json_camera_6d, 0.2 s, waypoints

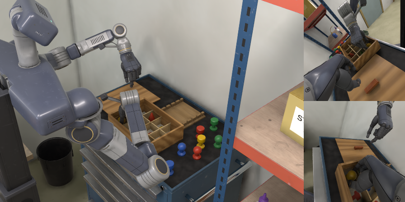R -128 78 1663, -20 76 62, 9 -61 79, 17, tips 15 24 124, 15 67 126, 7 45 65, -10 42 58, -22 41 52. L -105 -86 1766, 1 83 56, -46 -49 74, 18, tips 15 -24 124, 15 -70 125, 6 -43 74, -10 -40 66, -22 -39 59. Base. Camera 1090, 0 -81 -58
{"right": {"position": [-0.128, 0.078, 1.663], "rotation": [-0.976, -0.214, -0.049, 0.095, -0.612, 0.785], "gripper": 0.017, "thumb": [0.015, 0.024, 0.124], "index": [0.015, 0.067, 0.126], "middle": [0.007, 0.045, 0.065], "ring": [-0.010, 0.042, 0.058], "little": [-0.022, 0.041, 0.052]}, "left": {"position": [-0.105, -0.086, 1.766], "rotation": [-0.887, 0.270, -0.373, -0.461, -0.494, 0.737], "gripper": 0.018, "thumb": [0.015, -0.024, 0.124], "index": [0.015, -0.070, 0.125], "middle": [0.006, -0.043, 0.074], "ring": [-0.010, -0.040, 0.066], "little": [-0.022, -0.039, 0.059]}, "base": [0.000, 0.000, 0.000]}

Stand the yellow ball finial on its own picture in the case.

{"right": {"position": [-0.128, 0.079, 1.664], "rotation": [-0.975, -0.216, -0.048, 0.097, -0.612, 0.785], "gripper": 0.014, "thumb": [0.015, 0.025, 0.124], "index": [0.015, 0.066, 0.126], "middle": [0.007, 0.045, 0.065], "ring": [-0.010, 0.042, 0.058], "little": [-0.021, 0.041, 0.052]}, "left": {"position": [-0.105, -0.086, 1.766], "rotation": [-0.887, 0.270, -0.373, -0.461, -0.494, 0.737], "gripper": 0.018, "thumb": [0.015, -0.024, 0.124], "index": [0.015, -0.071, 0.125], "middle": [0.006, -0.043, 0.074], "ring": [-0.010, -0.040, 0.066], "little": [-0.022, -0.040, 0.058]}, "base": [0.000, 0.000, 0.000]}
